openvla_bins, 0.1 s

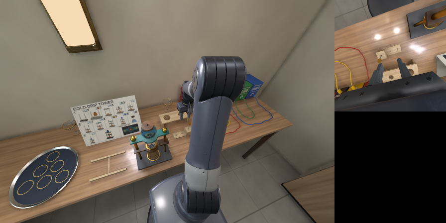R 116 36 759, 0 71 71, -95 22 -22, 41. Base. Camera 803, 0 -69 -72

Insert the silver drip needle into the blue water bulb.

137 132 142 128 128 128 95 128 128 128
